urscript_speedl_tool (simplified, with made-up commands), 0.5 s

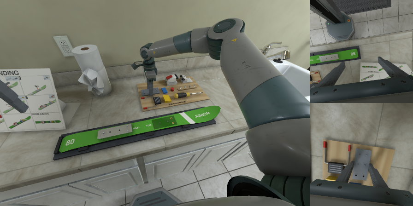R -31 500 595, 0 100 0, -24 0 97, 57. L -452 250 204, 0 100 0, -97 0 -24, 128. Base. Head -14 46. Camera 524, 0 72 69, 100 0 0

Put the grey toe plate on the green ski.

right: speedl(in_tool([-0.002, -0.024, -0.077, 0.00, 0.00, 0.00]), a=5)
right: rq_move(161)
left: speedl(in_tool([-0.001, 0.000, 0.000, 0.00, 0.00, 0.00]), a=5)
left: rq_move(0)
set_base([0.000, 0.000, 0.000])
set_head([0.00, 0.00])
